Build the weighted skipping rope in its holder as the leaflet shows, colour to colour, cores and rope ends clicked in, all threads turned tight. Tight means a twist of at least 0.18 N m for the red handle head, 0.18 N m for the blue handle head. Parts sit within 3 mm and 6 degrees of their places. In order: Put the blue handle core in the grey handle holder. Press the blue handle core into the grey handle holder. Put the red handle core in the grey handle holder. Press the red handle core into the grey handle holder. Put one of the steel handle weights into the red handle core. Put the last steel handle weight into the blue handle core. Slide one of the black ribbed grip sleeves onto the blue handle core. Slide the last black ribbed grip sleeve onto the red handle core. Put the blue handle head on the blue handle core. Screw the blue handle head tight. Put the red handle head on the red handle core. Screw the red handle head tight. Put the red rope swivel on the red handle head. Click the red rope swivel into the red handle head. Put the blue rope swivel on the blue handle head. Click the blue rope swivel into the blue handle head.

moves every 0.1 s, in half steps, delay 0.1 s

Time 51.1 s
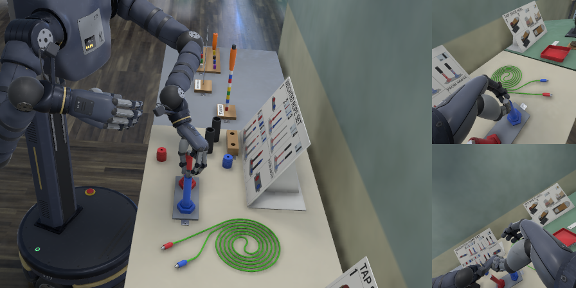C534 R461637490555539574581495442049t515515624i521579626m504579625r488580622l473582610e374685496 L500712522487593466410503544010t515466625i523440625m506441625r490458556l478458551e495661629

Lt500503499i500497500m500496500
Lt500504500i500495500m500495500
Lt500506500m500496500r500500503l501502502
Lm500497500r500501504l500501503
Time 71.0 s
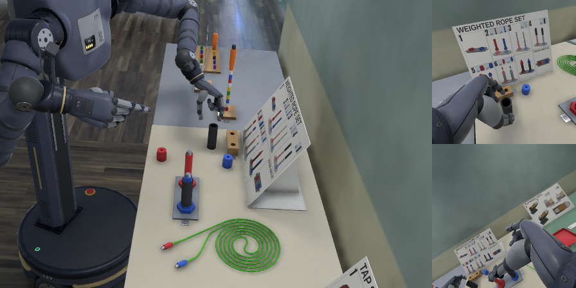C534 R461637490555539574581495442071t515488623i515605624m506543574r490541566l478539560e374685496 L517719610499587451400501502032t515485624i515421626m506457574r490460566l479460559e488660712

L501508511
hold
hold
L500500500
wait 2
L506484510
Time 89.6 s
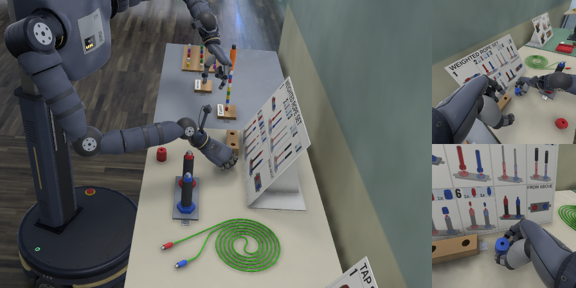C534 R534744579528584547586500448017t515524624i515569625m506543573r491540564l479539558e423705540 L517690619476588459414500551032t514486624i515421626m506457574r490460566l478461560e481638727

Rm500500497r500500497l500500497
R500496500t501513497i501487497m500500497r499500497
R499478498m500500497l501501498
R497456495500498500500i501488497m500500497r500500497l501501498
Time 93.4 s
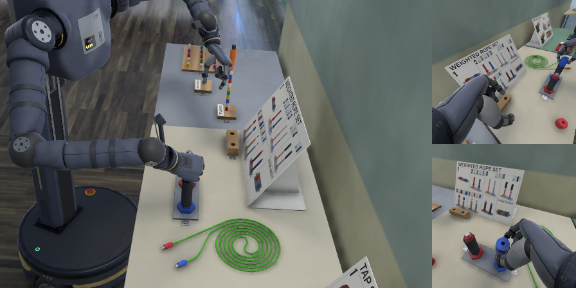C534 R500711520497585553600499506017t515525624i515568625m506545563r490542556l478541551e398679492 L517690619476588459414501551032t514486624i515421626m506457574r490460566l478461560e481638727

hold
R500502500500502500500t502515497i502485496r499501500l500501500 L500500500
R498502499500518500500t502517496i503482495
R496502499500538500500t502518495
R494504500500556500500
R493504502500564500500
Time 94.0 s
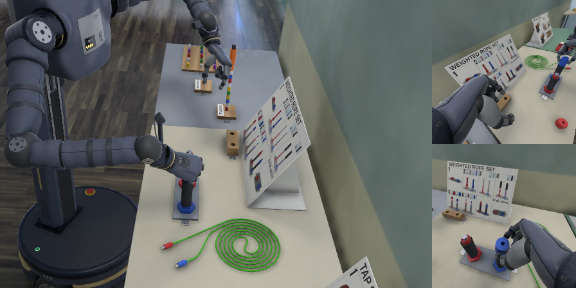C534 R500711520507585553599499488016t516525624i516568625m506545563r490543556l478542551e392679491 L517690619476588459414500551032t514486624i515421626m506457574r490460566l478461560e481638727

R493502502500560500500
R495502503500550500500t501513497i501486496
R498502501500532500500t500504499i500495499
Rt500499500i500501500
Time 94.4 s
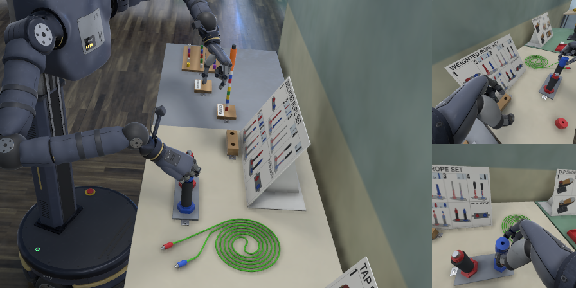C534 R500711520527585546587499451016t516525624i516569625m506545563r490543556l478542551e387682493 L517690619476588459414500551032t514486624i515421626m506457574r490460566l478461560e481638727

Rt500498500i500502500
Rt500497500i500503500
Rt500496500i500503500
Rt500495500i500504500m500499505r500499502l501498502
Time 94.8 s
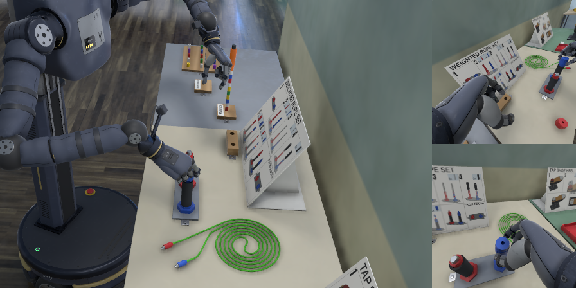C534 R500711520528585545586499448021t516522624i516572626m506545563r490543556l478542551e387682493 L517690619476588459414500551032t514486624i515421626m506457574r490460566l478461560e481638727

Rt499497500i499503500m500500506r500498506l500499503
R500498500500494500500t499498500m500500506r500499505l500498505
R502498501496478501500m500500506
R504498501493456504500r500500502
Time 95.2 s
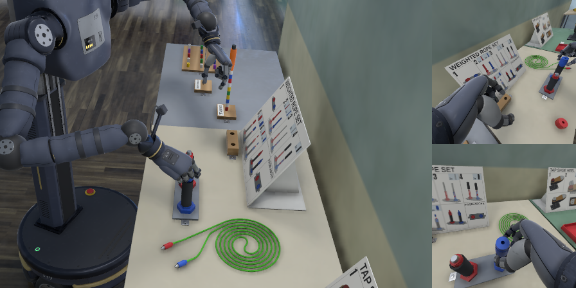C534 R500711521525585546589499455026t515518624i515575626m506544571r490541562l478539556e387681492 L517690619476588459414501551032t514486624i515421626m506457574r490460566l478461560e481638727

R506498502488434505500m500500503r500500502l501500502e536442466
R507498498487422503500r500500502e553442471
R507496498485416500500r500500502l501500502
R507496504486410498500
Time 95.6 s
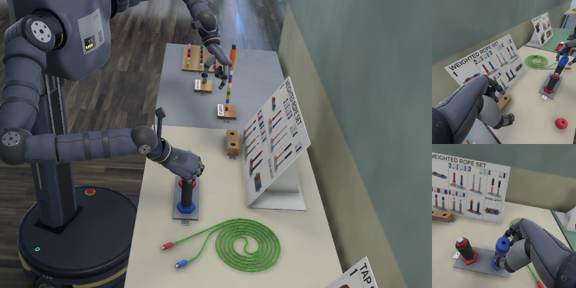C534 R500712520501590544600499498027t515518624i515575626m506544574r490541564l479539558e398672488 L517690619476588459414500551032t514486624i515421626m506457574r490460566l478461560e481638727

R504496507485406496500l500500501
R502496507486400492500r500499501
R502498507486396490500
R503498505487396486500
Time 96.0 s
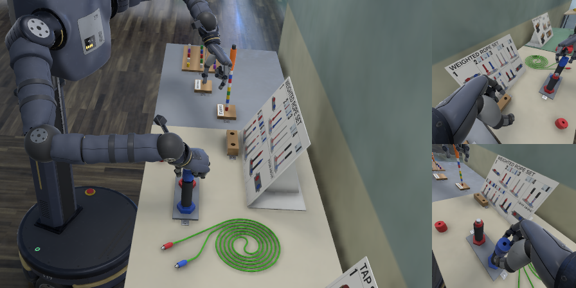C534 R500711521479594527577499563027t515518624i515575626m506544574r490541566l478539559e417671494 L517690619476588459414501551032t514486624i515421626m506457574r490460566l478461560e481638727

R500498506490396485500
R498496506492396483500
R497498503495396482500
R496498501499398481500e563466536
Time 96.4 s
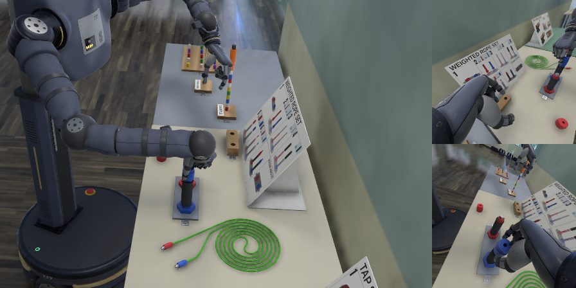C534 R500711521481598501503499600027t515518624i515575626m506544574r490540566l478539559e435665503 L517690619476588459414500551032t514486624i515421626m506457574r490460566l478461560e481638727

R496500501503398482500e554458529
R496500499505396483500e548444521
R498500499508396486500e544442522
R499498498512398487500e534446520
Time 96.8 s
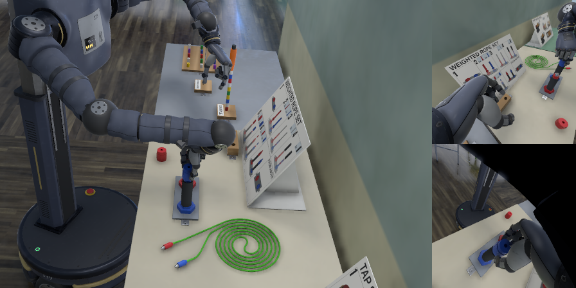C534 R500711521494600496440500580027t515518624i515575626m506544574r490540566l478539559e445655508 L517690619476588459414500551032t514486624i515421626m506457574r490460566l478461560e481638727

R498498499511402490500t500505500i500495500e528456518
R499500498507410498500e523460521
R498500499502430501500i500495500
R500500500500458500500t500503500i500495500
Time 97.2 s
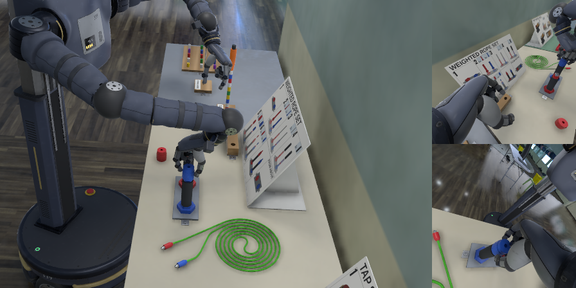C534 R500711521500600500403500524021t515522624i515571626m506544574r490540566l478539559e450647512 L517690619476588459414500551032t514486624i515421626m506457574r490460566l478461560e481638727

R499500502500482500500t500498500i500495500
R500500500500498500500t500499500i500499500
R500500500500520500500t500507499i501493498r500500499
R500502500500548500500t501515497i502486496m500500497r500500497l501500497
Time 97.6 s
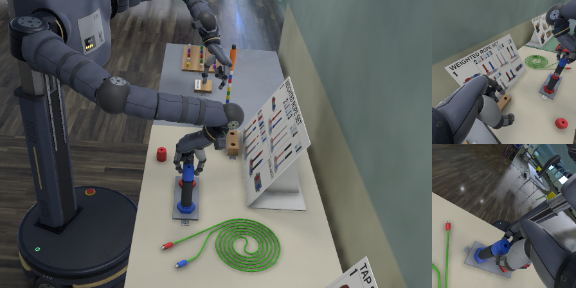C534 R500710521500600500401500514020t515521624i515569626m507544574r490540566l478539559e450647512 L517689619476588459414501551032t514486624i515421626m506457574r490460566l478461560e481638727

R501502498500574500500t501519495i502482494
R500500500500594500500m500500497r500500497
R498500499500604500500t502518496i502482495m500500497r500500497l501501498
R498500499500606500500m500500497l501501498
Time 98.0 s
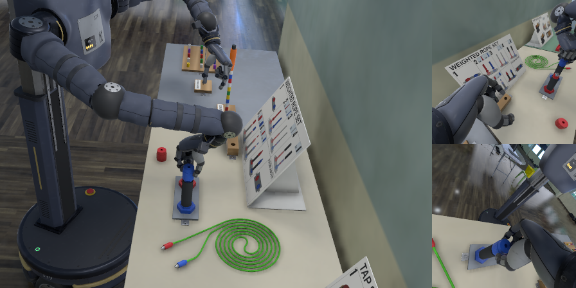C534 R500711521500600500431500572017t514524624i515567625m507544570r490540562l479540556e444651505 L517690619476588459414500551032t514486624i515421626m506457574r490460566l478461560e481638727

R498500499501608498500t503518496m500500497r500500497l500500498e419510431
R500502500501608498500m500500497l500500498
R499502498501608498500m500500497r500501497l500500498
R499502498501608498500
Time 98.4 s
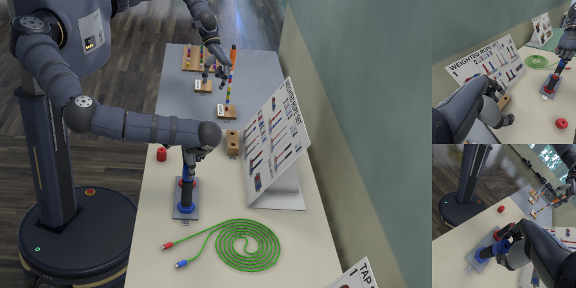C534 R500711521500600499493501600016t514524624i515567625m507544566r490540559l479540553e426653492 L517690619476588459414500551032t514486624i515421626m506457574r490460566l478461560e481638727

R498502499501606498500m500500497r500501498l500501498e407490452
R498502499501600498500
R496502499501594498500
R496502499500584500500m500501499r500501499l500501499
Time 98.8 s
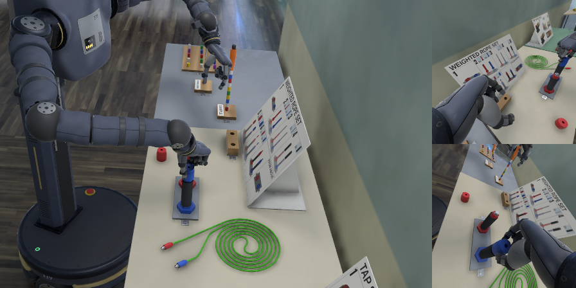C534 R500711521500600500563500578016t514525624i515568625m507544563r490541557l478541551e410651483 L517690619476588459414500551032t514486624i515421626m506457574r490460566l478461560e481638727

R496502499500576500500
R496504501498572499500e474508495
R496504501498574499500e481538503
R498502501498578499500e489558511
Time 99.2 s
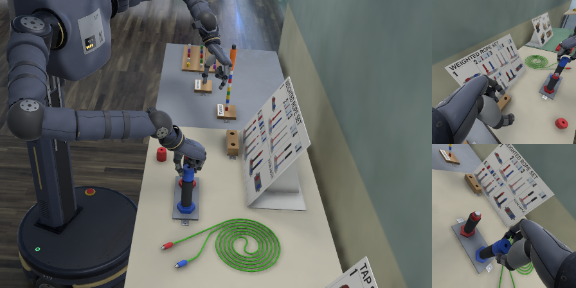C534 R500711521500600500595500532016t514525624i515568626m507545562r490542556l478542551e404652482 L517690619476588459414500551032t514486624i515421626m506457574r490460566l478461560e481638727

R498502499498574499500t504516496r499501500e499564518
R498502499498564499500
R498502501498546499500t502508498i501490498
R498502501498522501500t499500500i500501500r501499500
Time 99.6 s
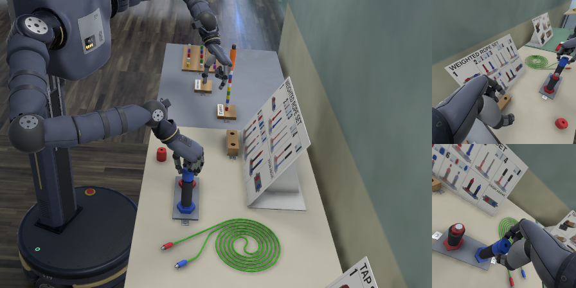C534 R500711521501600501598499479017t515525624i515568626m507545562r489543556l478542551e405662485 L517690619476588459414500551032t514486624i515421626m506457574r490460566l478461560e481638727

R498502501498506501500t499499500i500502500
Rt499497500i500502500
Rt499496500i500503500
Rt500495500i500506500m500499503r500499502l500499501
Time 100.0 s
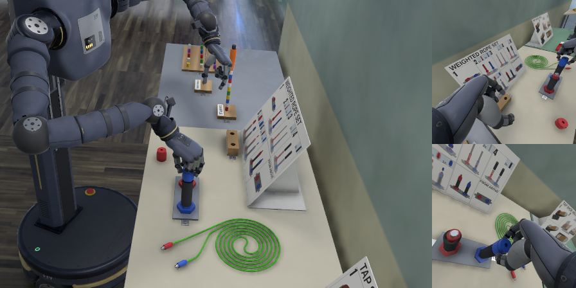C534 R500711521500600500597500477021t514522624i515571626m507545562r491542556l478542551e406662486 L517690619476588459414500551032t514486624i515421626m506457574r490460566l478461560e481638727

Rm500499506r500499506l501498505
Ri500502499l500499504
Rt501499500m500500506l501498504
R500498500500490500500i500499500m500500506r499500502l500499504
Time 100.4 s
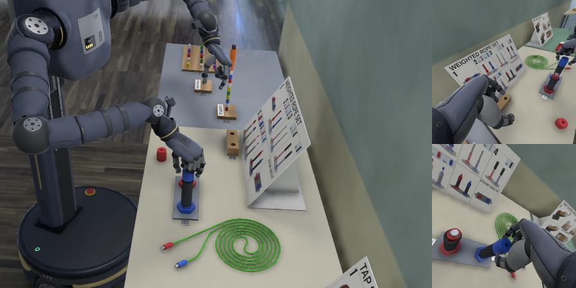C534 R500711521500600500597500477026t514518624i515576625m507544568r491541562l478540555e406662486 L517690619476588459414500551032t514486624i515421626m506457574r490460566l478461560e481638727

R500500500500472500500r499500502l501499504
R499500498500450500500r500500502
R499500498500432500500r500500502e485470486
R500498500502422501500m499500501r500500502
